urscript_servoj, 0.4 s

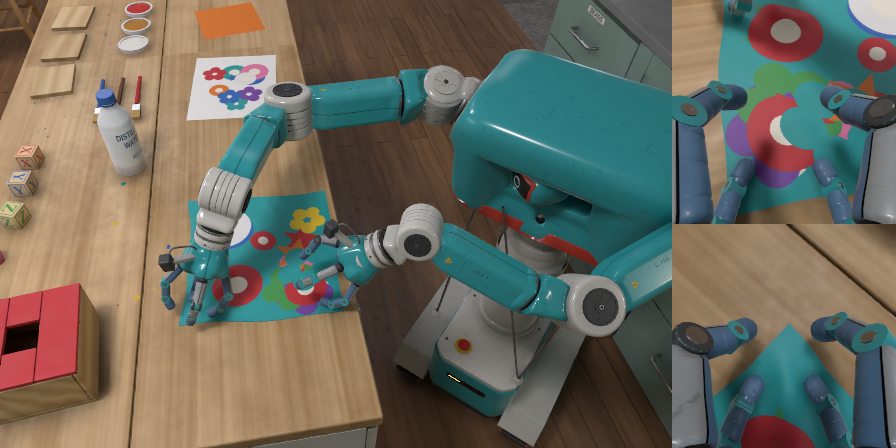R joints 85 66 -56 73 -107 70 -15, 706 -398 24, 54 -2 -84, -63 -67 -39, 53, tips 0 -34 123, 34 0 123, 0 32 123, -32 0 123. L joints 91 -5 -41 64 43 -63 152, 544 -258 37, 40 -67 -63, -35 -75 57, 72, tips 0 43 123, 43 0 123, 0 -43 123, -43 0 123. Torso joints 180. Camera 982 97 799, -55 -39 -74, -58 82 0
servoj([1.4823, 1.1530, -0.9833, 1.2665, -1.8679, 1.2214, -0.2654]) # right
rq_move(148) # right
set_thumb([0.000, -0.034, 0.123]) # right
set_index([0.034, 0.000, 0.123]) # right
set_middle([0.000, 0.032, 0.123]) # right
set_ring([-0.032, 0.000, 0.123]) # right
servoj([1.5904, -0.0916, -0.7219, 1.1176, 0.7468, -1.1075, 2.6573]) # left
rq_move(109) # left
set_thumb([0.000, 0.043, 0.123]) # left
set_index([0.043, 0.000, 0.123]) # left
set_middle([0.000, -0.043, 0.123]) # left
set_ring([-0.043, 0.000, 0.123]) # left
set_torso([0.180])

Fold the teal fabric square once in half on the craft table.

servoj([1.4759, 1.1497, -0.9874, 1.2635, -1.8704, 1.2164, -0.2650]) # right
rq_move(131) # right
set_thumb([0.000, -0.034, 0.122]) # right
set_index([0.035, 0.000, 0.123]) # right
set_middle([0.000, 0.041, 0.124]) # right
set_ring([-0.040, 0.000, 0.124]) # right
servoj([1.5885, -0.0997, -0.7245, 1.1001, 0.7438, -1.0948, 2.6509]) # left
